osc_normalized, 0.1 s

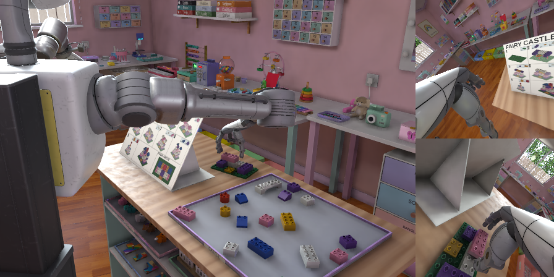R 628 -441 59, 0 0 -100, 52 86 0, 80, tips 11 3 133, 26 99 135, 7 100 135, -11 43 70. L 552 107 315, 0 0 -100, -100 0 0, 104, tips 9 10 133, 25 -112 135, 6 -113 135, -11 -113 131. Base. Camera -726 -490 634, 93 10 -36, 10 -99 0

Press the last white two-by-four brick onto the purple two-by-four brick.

[0.000, -0.001, 0.026, 0.000, 0.000, 0.000, -0.49, 0.000, 0.000, 0.000, 0.000, 0.000, 0.000, 0.000, -0.008, 0.001, 0.000, 0.000, 0.000, 0.000, 0.000, 0.000, 0.000, 0.000, 0.000, -1.00, 0.000, 0.000, 0.000, 0.000, 0.000, 0.000, 0.000, 0.000, 0.000, 0.000, 0.000, 0.000, 0.000, 0.000, 0.000]
